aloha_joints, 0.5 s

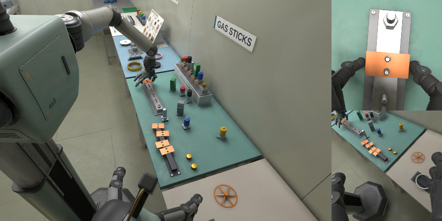R joints -15 80 42 125 -69 39 166, 422 -273 462, 25 77 -58, 91 -39 -13, 126, tips 0 -75 145, 23 74 147, 0 74 147, -23 74 147. L joints 81 82 -130 78 -53 -16 -69, 270 742 42, -18 40 -90, 94 35 -3, 66, tips 0 43 145, 23 -87 140, 0 -40 147, -23 -87 140. Torso joints 895. Base. Camera 450 -425 798, -3 75 -67, 100 4 0
[1.421, 1.439, -2.264, 1.364, -0.916, -0.285, -1.209, 0.52, 0.000, 0.043, 0.145, 0.023, -0.087, 0.140, 0.000, -0.040, 0.147, -0.023, -0.087, 0.140, -0.257, 1.388, 0.739, 2.188, -1.205, 0.676, 2.900, 1.00, 0.000, -0.075, 0.145, 0.023, 0.074, 0.147, 0.000, 0.074, 0.147, -0.023, 0.074, 0.147, 0.895, 0.000, 0.000, 0.000]

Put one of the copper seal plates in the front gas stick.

[1.440, 1.494, -2.191, 1.411, -0.993, -0.325, -1.237, 0.61, 0.000, 0.050, 0.145, 0.023, -0.092, 0.137, 0.000, -0.047, 0.147, -0.023, -0.092, 0.137, -0.258, 1.385, 0.739, 2.189, -1.207, 0.674, 2.898, 1.00, 0.000, -0.075, 0.145, 0.023, 0.074, 0.147, 0.000, 0.074, 0.147, -0.023, 0.074, 0.147, 0.896, 0.000, 0.000, 0.000]
